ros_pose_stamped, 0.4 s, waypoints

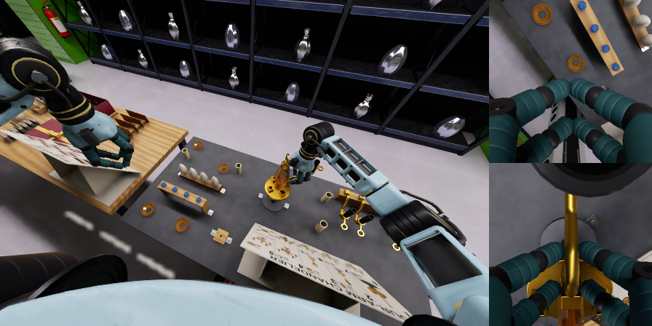R 510 -130 167, -9 10 -99, -85 -52 2, 9, tips 18 -12 131, 19 14 131, -19 16 131, -19 -16 131. L 340 371 399, 0 0 -100, 67 -74 0, 0, tips 19 6 130, 19 -7 130, -19 -4 131, -19 9 131. Base. Head 9 53. Camera 126 12 733, 60 9 -80, 15 -99 0
right_pose: {position: {x: 0.5102, y: -0.1297, z: 0.1670}, orientation: {x: -0.869, y: 0.489, z: 0.064, w: 0.023}}
right_gripper: {position: 0.0093}
right_thumb: {thumb_x: 0.0182, thumb_y: -0.0119, thumb_z: 0.1306}
right_index: {index_x: 0.0186, index_y: 0.0136, index_z: 0.1310}
right_middle: {middle_x: -0.0186, middle_y: 0.0161, middle_z: 0.1313}
right_ring: {ring_x: -0.0186, ring_y: -0.0159, ring_z: 0.1307}
left_pose: {position: {x: 0.3405, y: 0.3715, z: 0.3990}, orientation: {x: 0.934, y: 0.357, z: -0.002, w: 0.001}}
left_gripper: {position: 0.0000}
left_thumb: {thumb_x: 0.0191, thumb_y: 0.0058, thumb_z: 0.1299}
left_index: {index_x: 0.0186, index_y: -0.0074, index_z: 0.1303}
left_middle: {middle_x: -0.0186, middle_y: -0.0044, middle_z: 0.1306}
left_ring: {ring_x: -0.0186, ring_y: 0.0086, ring_z: 0.1309}
base: {forward: 0.0000, left: 0.0000, turn_left: 0.000}
head: {pan: 0.154, tilt: 0.918}

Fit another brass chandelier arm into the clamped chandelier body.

right_pose: {position: {x: 0.5103, y: -0.1295, z: 0.1664}, orientation: {x: -0.869, y: 0.490, z: 0.063, w: 0.023}}
right_gripper: {position: 0.0298}
right_thumb: {thumb_x: 0.0182, thumb_y: -0.0229, thumb_z: 0.1306}
right_index: {index_x: 0.0186, index_y: 0.0228, index_z: 0.1310}
right_middle: {middle_x: -0.0186, middle_y: 0.0232, middle_z: 0.1312}
right_ring: {ring_x: -0.0186, ring_y: -0.0231, ring_z: 0.1307}
left_pose: {position: {x: 0.3407, y: 0.3717, z: 0.3990}, orientation: {x: 0.934, y: 0.357, z: -0.001, w: 0.000}}
left_thumb: {thumb_x: 0.0191, thumb_y: 0.0043, thumb_z: 0.1292}
left_index: {index_x: 0.0186, index_y: -0.0041, index_z: 0.1287}
left_middle: {middle_x: -0.0186, middle_y: -0.0008, middle_z: 0.1283}
left_ring: {ring_x: -0.0186, ring_y: 0.0052, ring_z: 0.1290}
base: {forward: 0.0001, left: -0.0001, turn_left: 0.000}
